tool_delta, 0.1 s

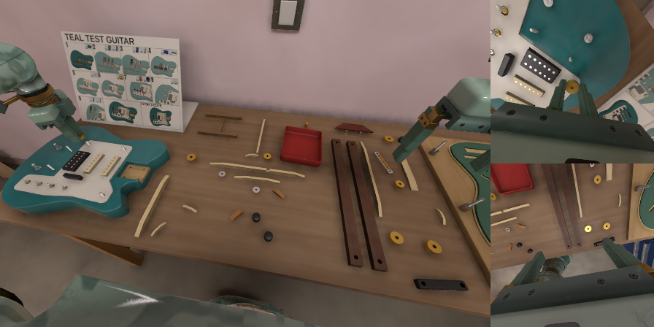R 317 240 198, 0 100 0, 98 0 -17, 110. L -515 409 431, 1 100 0, -26 0 97, 24. Base. Head 10 52. Camera 1360, 0 79 62, 100 0 0

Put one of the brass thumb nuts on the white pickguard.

R500500500 L495500502500500500477 B500500500 E500500
